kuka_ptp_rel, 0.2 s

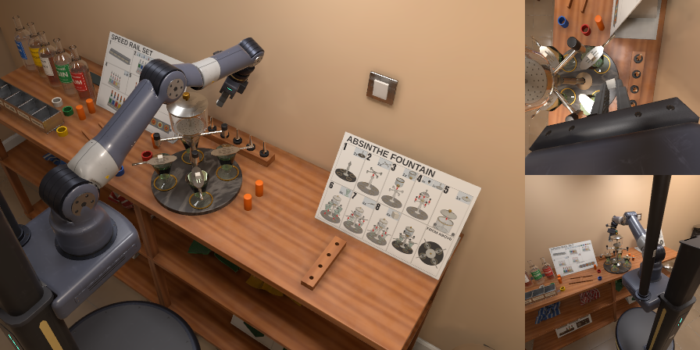R joints 6 69 27 24 97 62, 681 20 250, -17 42 -89, 93 37 0, 15. Torso joints 582. Base. Camera -374 -896 1290, 58 41 -71, 58 -82 0

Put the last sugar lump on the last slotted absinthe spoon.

GRIP(10.1)
SET_base({forward -0.9, left -30.3, turn_left 0.01})
